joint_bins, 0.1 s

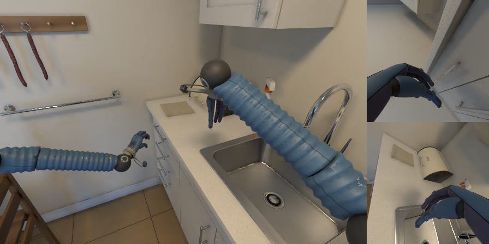R joints 101 27 -66 91 -120 96 -124, 837 -60 1102, 0 0 -100, 100 0 0, 29, tips 15 20 144, 23 63 142, 6 64 142, -10 65 137. L joints 95 50 -113 93 -25 -56 124, 969 350 794, 82 7 -57, -57 -7 -82, 35, tips 15 -16 144, 23 -66 142, 6 -66 142, -10 -67 137. Torso joints 244. Camera 241 -167 1457, 80 31 -51, 36 -93 0

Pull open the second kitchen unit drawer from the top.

128 128 128 128 128 128 128 64 128 128 128 128 128 128 128 128 128 128 128 128 130 125 118 124 116 134 137 77 128 128 128 128 128 128 128 128 128 128 128 128 128
